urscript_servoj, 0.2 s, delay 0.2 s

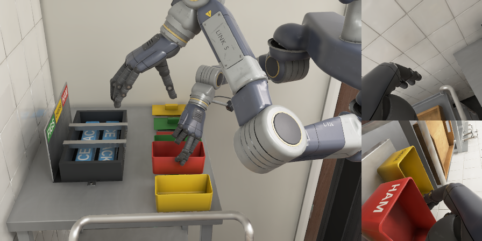R joints 78 65 -91 127 70 -57 -46, 412 -158 103, 51 -7 -86, 14 99 0, 87, tips 16 -6 125, 23 100 126, 6 93 125, -10 40 61, -21 40 55. L joints 14 107 -53 75 63 -110 51, 535 49 389, 0 0 -100, -100 0 0, 96, tips 15 12 123, 21 -106 124, 4 -106 125, -13 -107 122, -28 -104 102. Torso joints 574. Base. Camera 623 802 754, -19 -85 -49, -98 20 2
servoj([1.3613, 1.1420, -1.5863, 2.2215, 1.2242, -0.9969, -0.8024]) # right
rq_move(23) # right
set_thumb([0.016, -0.006, 0.125]) # right
set_index([0.023, 0.100, 0.126]) # right
set_middle([0.006, 0.093, 0.125]) # right
set_ring([-0.010, 0.040, 0.061]) # right
set_little([-0.021, 0.040, 0.055]) # right
servoj([0.2374, 1.8741, -0.9337, 1.3022, 1.1001, -1.9222, 0.8968]) # left
rq_move(0) # left
set_thumb([0.015, 0.012, 0.123]) # left
set_index([0.021, -0.106, 0.124]) # left
set_middle([0.004, -0.106, 0.125]) # left
set_ring([-0.013, -0.107, 0.122]) # left
set_little([-0.028, -0.104, 0.102]) # left
set_torso([0.574])
set_base([0.000, 0.000, 0.0000])

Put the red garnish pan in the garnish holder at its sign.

servoj([1.3202, 1.2974, -1.3122, 2.0279, 1.5772, -1.1143, -0.9813]) # right
rq_move(62) # right
set_thumb([0.015, 0.011, 0.127]) # right
set_index([0.023, 0.095, 0.128]) # right
set_middle([0.006, 0.084, 0.125]) # right
set_ring([-0.010, 0.041, 0.057]) # right
set_little([-0.021, 0.040, 0.053]) # right
servoj([0.2378, 1.8730, -0.9339, 1.3037, 1.1000, -1.9221, 0.8976]) # left
